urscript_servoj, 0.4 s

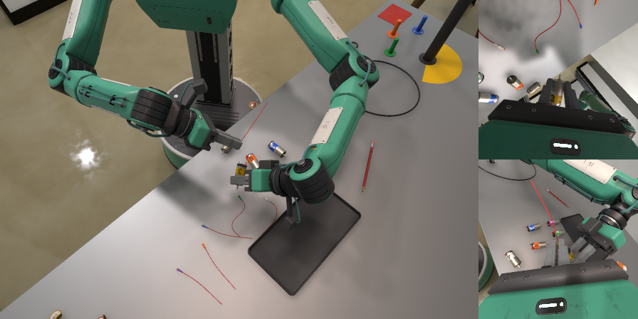R joints 72 1 -60 75 93 -65 -70, 609 232 166, -10 82 -57, 77 42 48, 4. L joints 72 42 -61 67 -60 95 -134, 672 254 100, -23 -72 -66, 42 -68 60, 24. Torso joints 509. Camera 1028 307 814, -50 -8 -86, -15 99 0
servoj([1.2601, 0.0228, -1.0474, 1.3083, 1.6272, -1.1270, -1.2156]) # right
rq_move(245) # right
servoj([1.2554, 0.7410, -1.0587, 1.1738, -1.0459, 1.6565, -2.3430]) # left
rq_move(200) # left
set_torso([0.509])

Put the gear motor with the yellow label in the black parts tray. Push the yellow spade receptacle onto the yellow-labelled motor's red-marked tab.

servoj([1.2288, -0.0707, -1.0114, 1.1744, 1.7022, -1.1650, -1.5326]) # right
rq_move(255) # right
servoj([1.2335, 0.7012, -1.0272, 1.0796, -0.9650, 1.7312, -2.4344]) # left
rq_move(255) # left
